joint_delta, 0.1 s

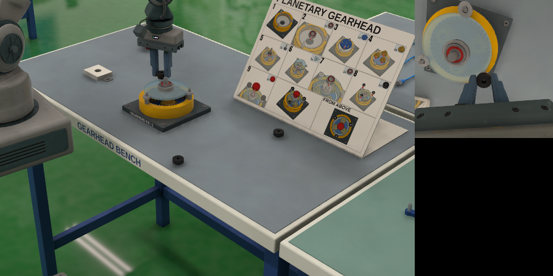R joints -25 33 -28 118 28 34 130, 500 16 82, 1 0 -100, -47 88 0, 24. Torso joints 574. Base. Camera -394 -1373 843, 52 69 -50, 80 -60 1

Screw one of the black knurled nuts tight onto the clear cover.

R510496514502482495452476 B500500500
